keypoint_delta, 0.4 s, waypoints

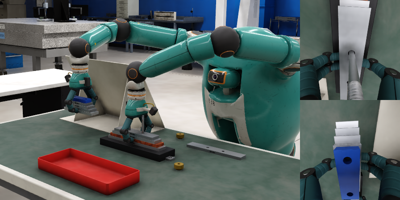R -248 408 1661, 1 100 0, 65 -1 76, 29, tips 0 -25 130, 12 22 131, -12 21 131. L -42 469 1500, -1 100 0, -65 -1 -76, 30, tips 0 25 129, 12 -22 130, -12 -22 130. Base. Camera 499, 0 21 98, 100 -1 0

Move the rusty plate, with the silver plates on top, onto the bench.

R501495501510499510491499488t500523486i500481489m500480489 L502474501509500511489500488t500477487i500520490m500520491 B500500500
